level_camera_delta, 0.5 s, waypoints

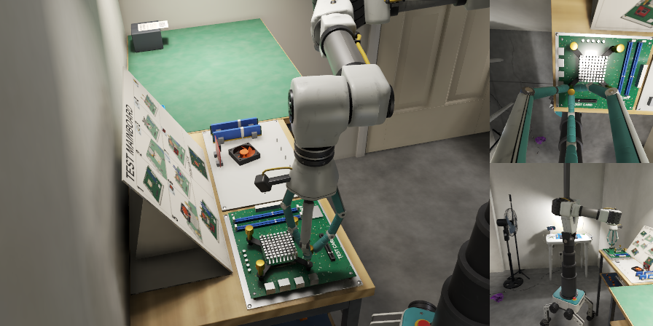R 79 612 556, -1 100 0, 27 1 96, 10, tips 0 -12 199, 10 6 199, -10 6 199. Camera 681, -3 60 80, 100 6 0

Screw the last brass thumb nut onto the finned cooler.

R501510501500500500490t500510497i486491493m514492494
